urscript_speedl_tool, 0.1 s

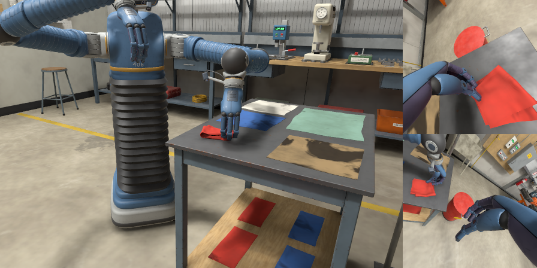R -209 78 961, -2 100 5, 50 5 -86, 42, tips 15 13 144, 23 70 142, 6 70 142, -11 71 138. L 92 316 907, 4 96 29, 10 -30 95, 15, tips 15 -27 144, 23 -57 142, 6 -58 142, -11 -56 137. Camera 1141, 1 34 94, 100 -2 0

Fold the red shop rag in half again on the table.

speedl(in_tool([-0.001, 0.000, 0.000, 0.00, 0.00, 0.00]), a=5) # right
rq_move(163) # right
set_thumb([0.000, 0.000, 0.000]) # right
set_index([0.000, 0.000, 0.000]) # right
set_middle([0.000, 0.000, 0.000]) # right
set_ring([0.000, 0.000, 0.000]) # right
speedl(in_tool([-0.003, 0.004, 0.004, 0.35, 0.02, 0.00]), a=5) # left
rq_move(234) # left
set_thumb([0.000, -0.037, -0.009]) # left
set_index([-0.002, 0.031, -0.002]) # left
set_middle([0.000, 0.023, -0.002]) # left
set_ring([0.000, 0.028, 0.000]) # left
